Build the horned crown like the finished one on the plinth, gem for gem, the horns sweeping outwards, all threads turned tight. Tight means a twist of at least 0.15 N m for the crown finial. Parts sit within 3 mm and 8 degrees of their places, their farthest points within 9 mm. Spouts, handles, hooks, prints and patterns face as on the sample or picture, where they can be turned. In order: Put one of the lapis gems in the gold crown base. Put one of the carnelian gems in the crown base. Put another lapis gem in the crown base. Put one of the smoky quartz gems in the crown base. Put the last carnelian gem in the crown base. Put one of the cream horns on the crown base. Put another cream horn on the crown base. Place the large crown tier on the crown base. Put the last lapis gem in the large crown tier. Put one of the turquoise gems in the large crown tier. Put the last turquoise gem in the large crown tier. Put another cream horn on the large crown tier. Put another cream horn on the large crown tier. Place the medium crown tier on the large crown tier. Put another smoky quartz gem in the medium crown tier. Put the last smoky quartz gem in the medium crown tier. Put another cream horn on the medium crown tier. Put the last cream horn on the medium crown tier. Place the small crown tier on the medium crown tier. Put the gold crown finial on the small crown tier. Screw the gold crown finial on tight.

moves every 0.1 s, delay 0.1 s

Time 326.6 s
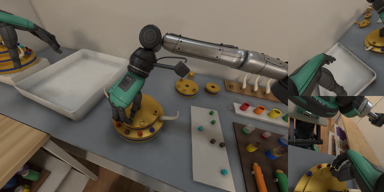C545 R490572301500600500432499427006t515537624i523557625m506557625r490540566l479539559e582530292 L418542336500600500444500417096t515512623i521394624m504394625r487393622l472396602e378519241 E497531

Rt500505498i500497499m500497499r500500499l500500499
Rt499500500i500499500m500499500r500500501l500500501
Rt500504499i500498499m500498499r500500499l500500499
R500502499t500504499i500498499m500497499r500500497l500501498e501497500
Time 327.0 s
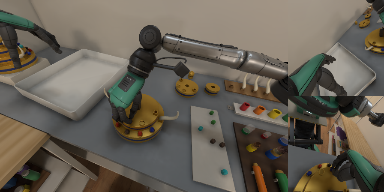C545 R490572301500600500432499427002t515539623i524555625m507556625r490540566l479539559e582530292 L418542336500600500444500417096t515512623i521394624m504394625r487393622l472396602e378519241 E497531

R500505499r500500497l500500497
R501508500r500500497
R502510500r500500498l500500498
R502505500t500499500i500502501m500501500r500500499l500501500
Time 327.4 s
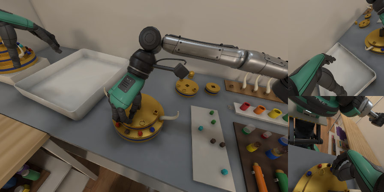C545 R490573301499600500431499427000t516541623i524553624m507556625r490540562l479539556e582530292 L418542335500600500444500417096t515512623i521394624m504394625r487393622l472396602e378519242 E497531

R501498500t499494501i500506501m500504500r500500502l500500502
R501487499t499490501i501508501m500506500r500501503
R503476498t500493502i500505501m500504501r500501503l501499502
R517475491500498500500t500491501i500508501m500507501r500500502l500500502e515489493
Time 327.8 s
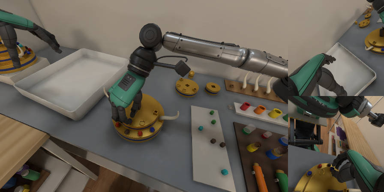C546 R490568300500600500432499427013t515533624i524561625m507561625r490541565l479539558e582528292 L418542335500600500444500417096t515512623i521394624m504394625r487393622l472396602e378519241 E497531

R532482484500496500500e528492487
R544494479500495500500l500500501e540499480
R550505477500495500500e542506476
R551511477499495500500e543507471
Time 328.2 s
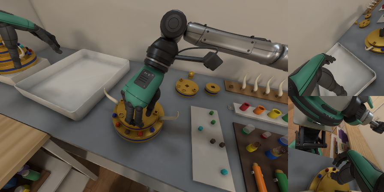C545 R506566293499600500436500423024t515528624i524566626m507566626r490540566l478539560e596528285 L418542336500600500444500417096t515512623i521394624m504394625r487393622l472396602e378520241 E497531

R551512477499494500500e541507468
R551512476499494499500e540506464
R552512475500494499500e537505461
R552511476500494499500e535503457
